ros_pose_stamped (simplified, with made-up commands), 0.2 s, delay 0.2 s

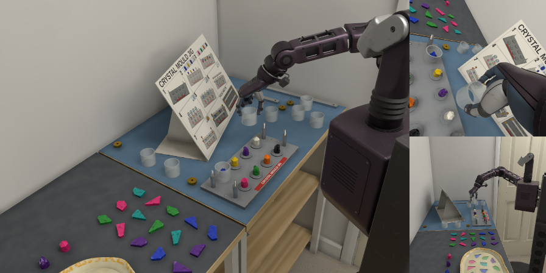R 492 37 149, 0 -1 -100, 44 90 -1, 27, tips 12 13 105, 13 68 105, 5 38 52, -8 35 47, -18 35 43. Base. Camera -375 555 759, 76 -32 -57, -42 -90 -6
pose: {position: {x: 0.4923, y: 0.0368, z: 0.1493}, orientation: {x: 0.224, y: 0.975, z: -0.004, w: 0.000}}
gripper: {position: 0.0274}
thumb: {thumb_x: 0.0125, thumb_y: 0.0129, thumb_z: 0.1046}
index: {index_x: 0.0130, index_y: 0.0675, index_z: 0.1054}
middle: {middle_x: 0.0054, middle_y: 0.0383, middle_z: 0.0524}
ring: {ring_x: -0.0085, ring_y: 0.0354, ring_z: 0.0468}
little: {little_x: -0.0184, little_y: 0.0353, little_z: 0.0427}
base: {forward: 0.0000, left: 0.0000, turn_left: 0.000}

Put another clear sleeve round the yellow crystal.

pose: {position: {x: 0.4409, y: 0.1118, z: 0.1209}, orientation: {x: 0.223, y: 0.975, z: -0.003, w: -0.001}}
gripper: {position: 0.0119}
thumb: {thumb_x: 0.0129, thumb_y: 0.0220, thumb_z: 0.1035}
index: {index_x: 0.0138, index_y: 0.0576, index_z: 0.1044}
middle: {middle_x: 0.0054, middle_y: 0.0383, middle_z: 0.0523}
ring: {ring_x: -0.0087, ring_y: 0.0351, ring_z: 0.0470}
little: {little_x: -0.0180, little_y: 0.0353, little_z: 0.0426}
